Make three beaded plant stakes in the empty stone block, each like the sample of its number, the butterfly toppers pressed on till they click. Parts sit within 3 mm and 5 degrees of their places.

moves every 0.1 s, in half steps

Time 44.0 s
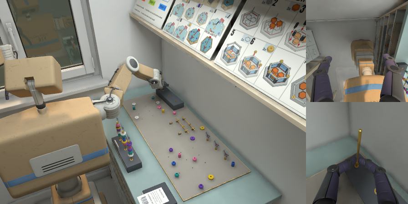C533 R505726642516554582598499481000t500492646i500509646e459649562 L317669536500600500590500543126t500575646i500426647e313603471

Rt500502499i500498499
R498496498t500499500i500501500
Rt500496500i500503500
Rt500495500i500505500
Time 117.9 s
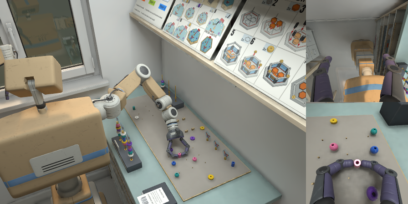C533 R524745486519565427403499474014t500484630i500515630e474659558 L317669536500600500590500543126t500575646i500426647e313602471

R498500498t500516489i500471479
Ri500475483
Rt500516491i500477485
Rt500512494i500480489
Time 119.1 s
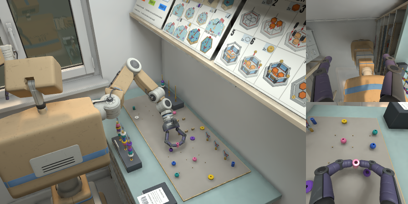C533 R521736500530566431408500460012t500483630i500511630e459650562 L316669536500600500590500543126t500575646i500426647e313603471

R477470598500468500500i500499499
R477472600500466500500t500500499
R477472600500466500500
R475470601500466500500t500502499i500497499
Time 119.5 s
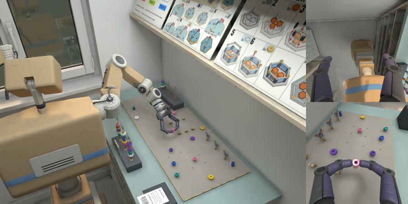C533 R517730522547566441422500438013t500482630i500512630e440645563 L317669536500600500590500543126t500575646i500426647e313602471

R475472599500468500500t500504499i500495498e433482489
R475472601500466500500t500506498i500493497e440484486
R477470600500466500500t500505498
R477470600500466500500
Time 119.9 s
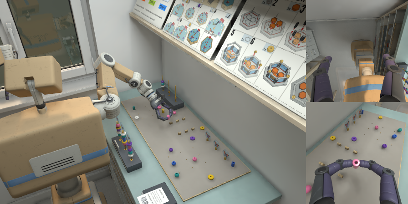C533 R512724545560565454440499420011t500484629i500511630e426642560 L317669536500600500590500543126t500575646i500426647e313602470

R477470602502466500500t500503499i500494498
R477470602502466500500t500502499i500495498
R477470598500466500500i500496498
R477470600500466500500t500501500i500497499e481500493
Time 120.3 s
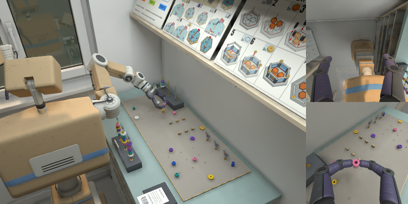C533 R507718568570566471462499408011t500483630i500511631e417641557 L317669536500600500590500543126t500575646i500426647e313602470

R475470601502464500500e485498493
R475472597502466500500t500501500i500498499e489502496
R477470598500466500500e494506499
R477470602500464500500e498508502
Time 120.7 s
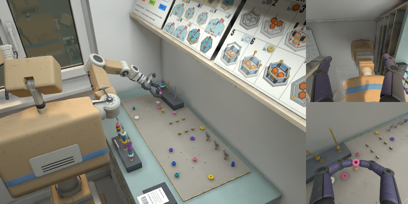C533 R502712592575566490487499401012t500483630i500511631e415641556 L317669536500600500590500543126t500575646i500426647e313602470

R477470602502466500500t500501499e505508505
R477470598502466498500e511508508
R477470598502466500500
R480470594502466500500
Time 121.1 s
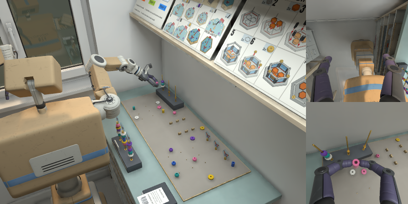C533 R498707612575566507510499400012t500482630i500511631e417642557 L317669536500600500590500543126t500575646i500426647e313602470

R485472589502466500500t500501500
R488476581502466500500
R499480563502470500500
R510484548502472500500
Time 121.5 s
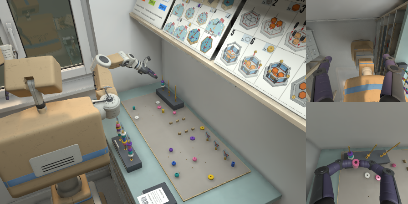C533 R495702634570566527536499407012t500482631i500511631e423644560 L317669536500600500590500543126t500575646i500426647e313602470

R519492532502476500500
R523494518502478500500
R519496509502484500500
R511496504502490500500
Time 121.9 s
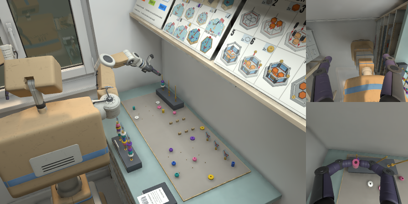C533 R499701640566566537549500413012t500482631i500511631e428644561 L317669536500600500590500543126t500575646i500426647e313602470

R506496499
hold
hold
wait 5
R497494495
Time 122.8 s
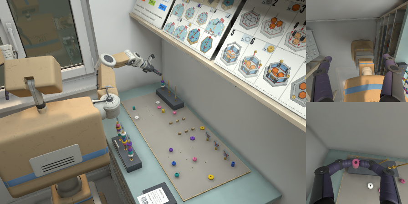C533 R500701640564566539552500414012t500482631i500511631e428644561 L317669536500600500590500543126t500575646i500426647e313602470

hold
R499496496
hold
R503498496
R518498503
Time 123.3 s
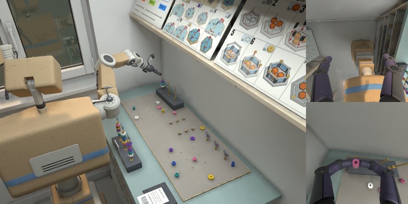C533 R500701640564566539552500414012t500482631i500511631e428644561 L317669536500600500590500543126t500575646i500426647e313602470

R531500511
R530506513
R523512508
R512516502
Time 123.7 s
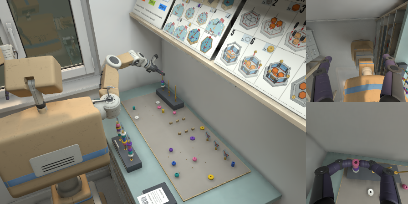C533 R506704643564566539551500414012t500482631i500511631e435647563 L317669536500600500590500543126t500575646i500426647e313602470

R502522498
R499536496
R501544496
R501536496
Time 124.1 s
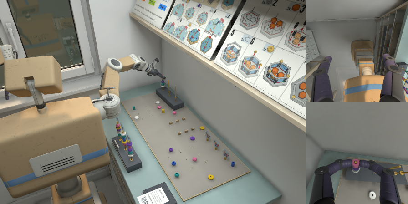C533 R507712643564566539552500414012t500482631i500511631e436652564 L316669536500600500590500543126t500575646i500426647e313602470

R499522496
hold
R499498496
hold
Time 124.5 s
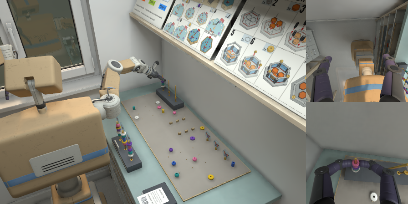C533 R507715643564566539552500414012t500482631i500511631e436654565 L317669536500600500590500543126t500575646i500426647e313602470

hold
Ri500499500
R499498496t500501500
Rt500499500i500501500
Rt500496500i500503500
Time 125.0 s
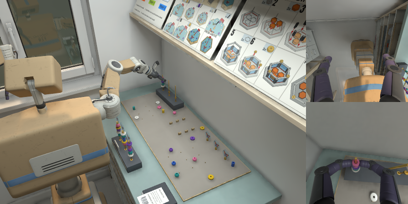C533 R507715643564566539552500414014t500482631i500512631e436654565 L317669536500600500590500543126t500575646i500426647e313602470

Rt500494500i500505500
Rt500485501i500519500
Rt500488500i500518500
hold
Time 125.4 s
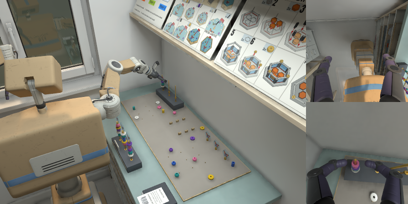C533 R507715643564566539552500414043t500468631i500528631e436654565 L317669536500600500590500543126t500575646i500426647e313602470

Rt500498499
hold
R495494495
R482486487
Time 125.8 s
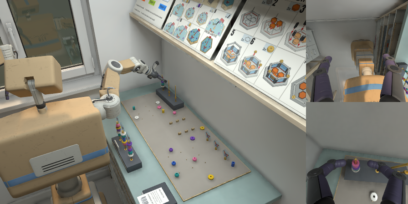C533 R506715643564566539552500414048t500467630i500532631e436654565 L317669536500600500590500543126t500575646i500426647e313602470

R470476475
R468472452500502500500e450462485
R477478431498506500500
R499490413498512502500
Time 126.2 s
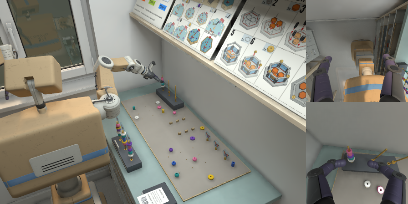C533 R501711632565566537550500413048t500467630i500532631e425646561 L316669536500600500590500543126t500575646i500426647e313602470

R520504404497514504500
R535514402497514504500
R541516402497516504500e497490495
R544516398498518502500e503488496
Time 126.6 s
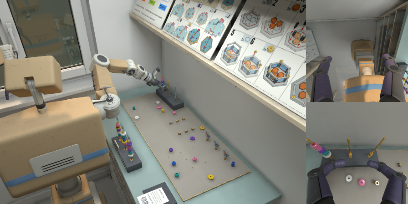C533 R509714611567568529539500408048t500467630i500532631e420642559 L317669536500600500590500543126t500575646i500426647e313602470

R542516398498516502500
R539516399497516504500
R541516400499516504500
R542518398499516504500
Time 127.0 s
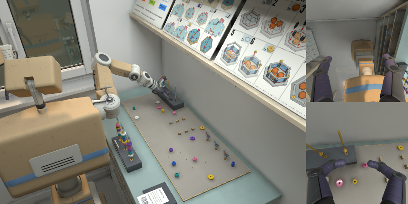C533 R518719589568570521529501404048t500467630i500532631e423641559 L317669536500600500590500543126t500575646i500426647e313602470

R541518400497516504500e533498508
R542516398497516504500e541498509
R542516398500516502500e545502510
R541516400500516502500
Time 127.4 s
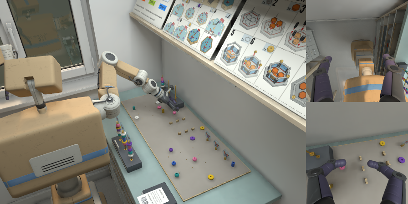C533 R527723567569572512517500402048t500467630i500532631e432640561 L317669536500600500590500543126t500575646i500426647e313602470

R541518400499516504500
R541516400499516504500
R541516400499516504500e575508501
R541518400499516504500e575508499
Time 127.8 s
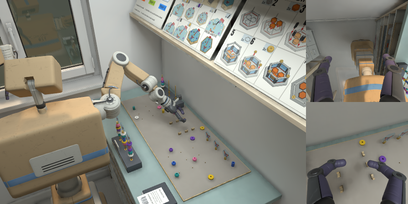C533 R536728545567574504506500400048t500467630i500532631e446642562 L317669536500600500590500543126t500575646i500426647e313602471

R539520401499516504500e580512493
R538520405500516502500e579516489
R532524418500516502500
R526530433499516504500
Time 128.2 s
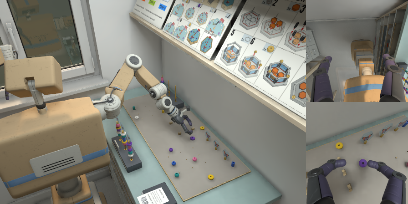C533 R544734526565575496493500400048t500467630i500532631e464645559 L317669536500600500590500543126t500575646i500426647e313603471

R518532454499514504500
R511528473500510502500
R502520488500508500500
R498508498
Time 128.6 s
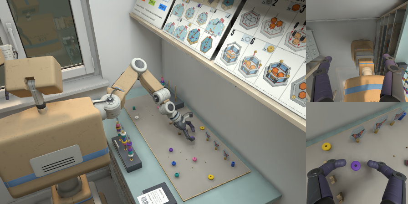C533 R546740521564576491486500401048t500467630i500532631e470650558 L317669536500600500590500543126t500575646i500426647e313603471

hold
hold
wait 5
R500498500
hold
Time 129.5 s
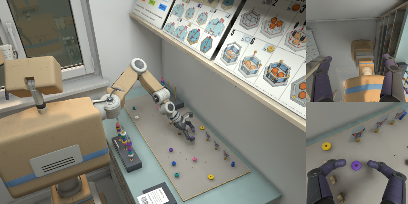C533 R546740522564576491486500401048t500467630i500532631e470651559 L317669536500600500590500543126t500575646i500426647e313603471

hold
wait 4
R496510497t500512500i500489500
R496524499
R498530500t500507500i500489500
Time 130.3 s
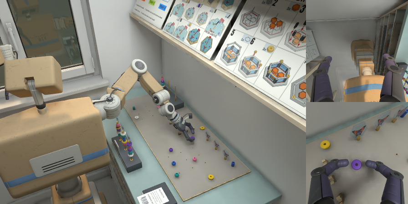C533 R546742522564576491486500401037t500473631i500527631e470653559 L317669536500600500590500543126t500575646i500426647e313603471

R498526498t500502500
R496514497t500501500
R498502498
Rt500503500
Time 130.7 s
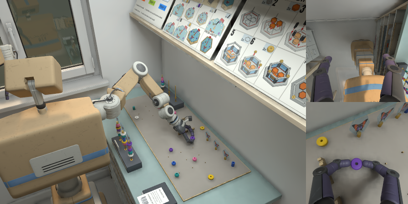C533 R546747522564576491486500401025t500478630i500520631e471656559 L316669536500600500590500543126t500575646i500426647e313603471

Rt500502498i500493497
Rt500510494i500482490
Rt500515491i500474483
Rt500513493i500480488
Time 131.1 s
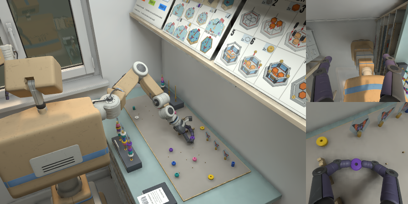C533 R546747522564576491486500401021t500479629i500517629e471656559 L317669536500600500590500543126t500575646i500426647e313603471

Rt500512495i500482491
R496496497t500509496i500486494
R496482499t500507497i500488495
R493464507500498500500t500506498i500491497e490468498
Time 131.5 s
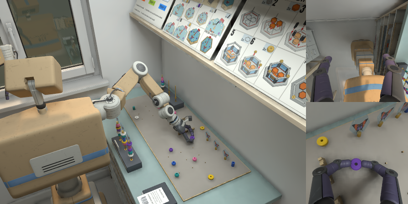C533 R545746522564576491486500401021t500479630i500517630e470655559 L317669536500600500590500543126t500575646i500426647e313603471

R483454530500492500500t500502499i500496499e469460505
R473456552500488500500t500501500i500498500
R466462571500484500500t500501499
R460464580500482500500
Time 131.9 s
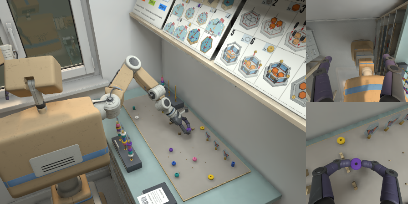C533 R540737533564576496495500400023t500478630i500517631e460647561 L316669536500600500590500543126t500575646i500426647e313602471

R457464588500482500500i500498499
R457464588502482500500e431468498
R457464588502480500500i500499499e438468494
R456464590500480500500t500501500e439472492
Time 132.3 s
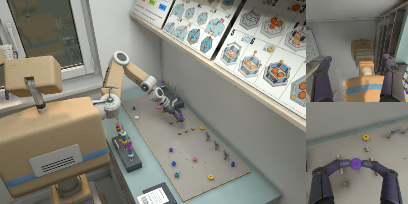C533 R532731551564576504507500400023t500478630i500518631e444640561 L317669536500600500590500543126t500575646i500426647e313602471

R454464590500480500500
R454464590500480500500t500502499i500497498
R457464588500480500500i500497499
R457466588502480500500t500503499i500496499
